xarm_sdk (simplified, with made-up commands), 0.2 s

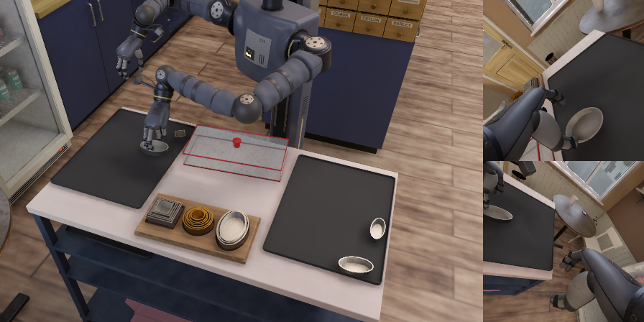R 450 -346 150, 0 0 -100, 100 5 0, 54, tips 15 12 125, 24 81 126, 6 81 126, -10 41 66, -21 40 59. L 577 -34 75, 0 0 -100, -88 -48 0, 69, tips 15 -5 125, 24 -89 126, 6 -89 125, -10 -40 66, -22 -39 60. Base. Camera 1177 993 1039, -52 -52 -68, -72 69 2
right.set_servo_cartesian([450.3, -345.8, 150.3, 179.8, -0.1, 92.8])
right.set_gripper_position(482)
right.move_thumb(14.9, 11.8, 124.6)
right.move_index(23.9, 81.4, 125.6)
right.move_middle(6.4, 81.3, 125.8)
right.move_ring(-9.7, 40.5, 66.3)
right.move_little(-21.1, 39.5, 59.4)
left.set_servo_cartesian([577.0, -34.0, 75.0, 179.9, 0.3, -61.6])
left.set_gripper_position(614)
left.move_thumb(15.2, -5.0, 124.8)
left.move_index(23.8, -89.2, 125.7)
left.move_middle(6.5, -89.4, 125.5)
left.move_ring(-10.0, -40.2, 66.2)
left.move_little(-21.5, -39.2, 59.7)
base.move(0.0, 0.0, 0.0)

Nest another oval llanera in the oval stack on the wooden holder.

right.set_servo_cartesian([450.2, -345.3, 150.7, 179.8, -0.1, 92.8])
right.set_gripper_position(483)
right.move_thumb(14.9, 11.9, 124.7)
right.move_index(23.9, 81.5, 125.6)
right.move_ring(-9.8, 40.8, 65.8)
right.move_little(-21.7, 39.5, 59.6)
left.set_servo_cartesian([574.9, -52.5, 70.4, 180.1, 0.2, -58.0])
left.set_gripper_position(615)
left.move_thumb(15.2, -5.5, 124.8)
left.move_index(23.9, -89.4, 125.7)
left.move_middle(6.5, -89.5, 125.5)
left.move_ring(-9.9, -40.1, 65.7)
left.move_little(-21.1, -38.5, 59.2)
